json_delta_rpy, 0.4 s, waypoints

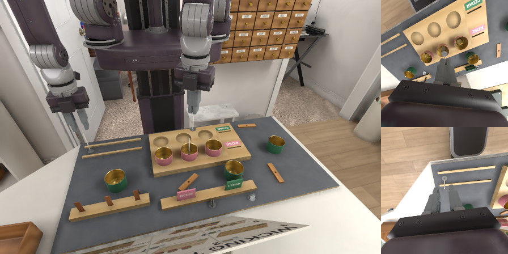R 231 -296 123, 0 0 -100, -8 100 0, 24. L 338 50 209, 0 0 -100, 56 83 -1, 2. Base. Camera 796 -77 513, -76 20 -62, 24 97 1

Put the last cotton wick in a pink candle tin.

{"right": {"position": {"x": 0.6, "y": -0.1, "z": 0.1}, "rotation": {"roll": -0.1, "pitch": -0.1, "yaw": 0.0}}, "left": {"position": {"x": 11.1, "y": 68.5, "z": -54.3}, "rotation": {"roll": 0.8, "pitch": 0.1, "yaw": 0.0}, "grip": 0.00}, "base": {"forward": 0.1, "left": 0.1, "turn_left": 0.0}}
